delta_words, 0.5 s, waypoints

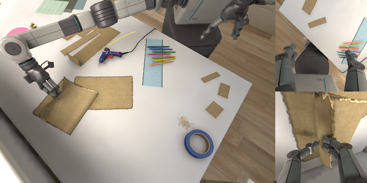R -363 604 311, 30 88 -37, 85 -43 -30, 7, tips 0 -15 144, 12 10 145, -12 9 146. L 376 440 534, 0 100 0, -100 0 -9, 126, tips 0 75 145, 12 -74 147, -12 -74 147. Camera 645, 3 87 48, 100 -3 0

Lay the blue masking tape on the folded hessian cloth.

R left 2 up 3 away 1 open 44t500480502i500524501m500525501 L right 0 tipaway 0
